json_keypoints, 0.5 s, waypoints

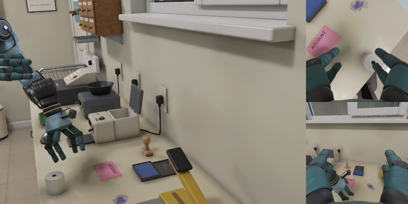R 454 -27 1291, 57 82 -7, 82 -57 0, 112, tips 19 -66 131, 19 66 131, -19 66 131, -19 -66 131. L 464 105 978, 39 -10 -92, -10 -99 7, 72, tips 19 44 131, 19 -44 131, -19 -44 131, -19 44 131. Camera 1165 -709 1447, -41 87 -29, 91 41 -5
{"right": {"points": [386.5, -125.2, 1299.6, 400.3, 10.7, 1290.8, 508.7, -64.1, 1291.1], "thumb": [18.6, -65.8, 131.2], "index": [18.6, 65.7, 131.2], "middle": [-18.6, 65.7, 131.2], "ring": [-18.6, -65.7, 131.2]}, "left": {"points": [417.6, 117.2, 1087.5, 460.0, 59.3, 980.8, 468.9, 150.8, 974.5], "thumb": [18.6, 44.4, 130.7], "index": [18.6, -43.9, 131.3], "middle": [-18.6, -43.9, 131.3], "ring": [-18.6, 43.9, 131.3]}}

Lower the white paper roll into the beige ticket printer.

{"right": {"points": [385.8, -127.6, 1299.6, 399.5, 8.3, 1290.9, 508.0, -66.4, 1291.3]}, "left": {"points": [417.1, 51.3, 1096.6, 440.3, 3.3, 979.6, 447.6, 95.7, 979.8], "thumb": [18.6, 44.6, 130.7], "index": [18.6, -44.3, 131.2], "middle": [-18.6, -44.3, 131.2], "ring": [-18.6, 44.2, 131.2]}}
